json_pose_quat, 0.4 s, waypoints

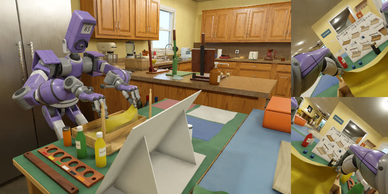R 725 -266 126, 50 0 -87, 87 1 50, 0, tips 15 40 125, 24 49 125, 7 50 126, -10 43 56. L 722 -60 126, 49 1 -87, -87 -1 -49, 0, tips 17 -40 126, 20 -51 126, 7 -45 63, -10 -43 55. Base. Camera 1345 -767 424, -60 76 -26, 79 62 1
{"right": {"position": [0.725, -0.266, 0.126], "rotation": [0.183, 0.680, 0.686, 0.182], "gripper": 0.000, "thumb": [0.015, 0.040, 0.125], "index": [0.024, 0.049, 0.125], "middle": [0.007, 0.050, 0.126], "ring": [-0.010, 0.043, 0.056]}, "left": {"position": [0.722, -0.060, 0.126], "rotation": [0.180, -0.689, 0.678, -0.179], "gripper": 0.000, "thumb": [0.017, -0.040, 0.126], "index": [0.020, -0.051, 0.126], "middle": [0.007, -0.045, 0.063], "ring": [-0.010, -0.043, 0.055]}, "base": [0.000, 0.000, 0.000]}

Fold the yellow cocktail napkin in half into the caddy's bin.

{"right": {"position": [0.734, -0.266, 0.107], "rotation": [0.184, 0.680, 0.686, 0.183], "thumb": [0.016, 0.055, 0.120], "index": [0.022, 0.042, 0.123], "middle": [0.006, 0.043, 0.122]}, "left": {"position": [0.731, -0.059, 0.107], "rotation": [0.181, -0.689, 0.678, -0.181], "thumb": [0.016, -0.057, 0.120], "index": [0.019, -0.036, 0.120], "ring": [-0.010, -0.043, 0.056]}}
